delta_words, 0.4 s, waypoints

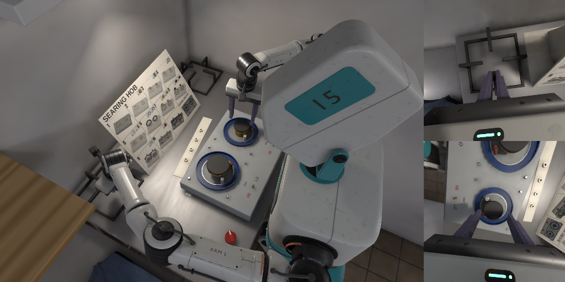R 110 888 746, 0 100 0, -93 0 38, 74. L -361 968 491, -30 94 16, 47 0 88, 10. Base. Camera 1032, -1 81 58, 100 1 0

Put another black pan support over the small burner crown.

R left 21 up 14 away 50 tipnear 2 cw 14 tipleft 1 close 50 L right 0 close 9 B500500500
